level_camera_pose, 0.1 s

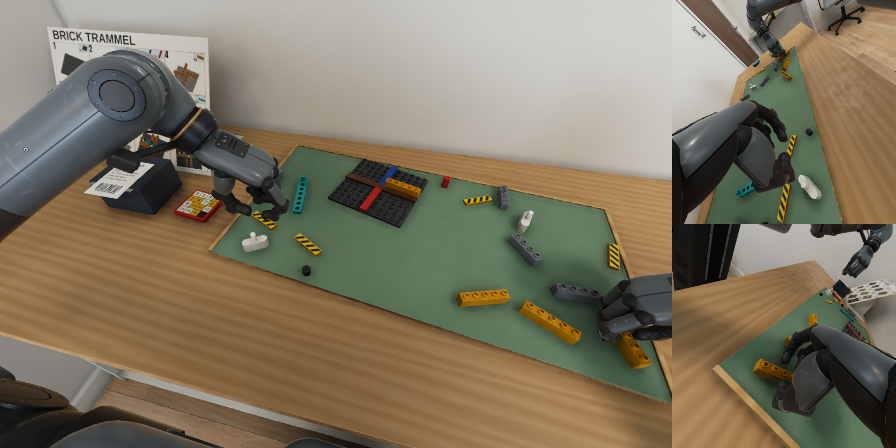R 427 434 176, 0 100 0, -99 0 14, 11, tips 17 27 108, 26 66 109, 6 44 75, -13 40 66. L -124 334 331, 0 100 1, -100 0 3, 7, tips 17 -30 107, 25 -63 109, 6 -44 75, -13 -40 67. Base. Camera 457, 0 73 68, 100 0 0
R607609294500600500401500514011t500500500i500500500m500500500r500500500 L469583333500600501400500503007t500500500i500500500m500500500r500500500 B500500500

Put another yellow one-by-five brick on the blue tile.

R607610294500600500401500514011 Lm500500499r500501500
